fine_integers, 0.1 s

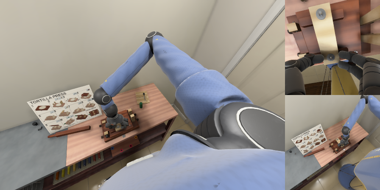R 481 -32 978, 1 0 -100, -34 -94 0, 38, tips 0 -35 159, 15 26 160, -15 26 160. Base. Head -30 49. Camera 125 -44 1708, 57 -33 -75, -50 -87 0
48143,-3241,97815,30928,-5423,226,3819,0,-3485,15886,1517,2551,16043,-1517,2616,16001,0,0,0,-5205,8503

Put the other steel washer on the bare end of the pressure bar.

48135,-3230,97758,30908,-5423,227,3588,0,-3228,15879,1517,2566,16034,-1517,2627,16005,-2,-4,-3,-5200,8504
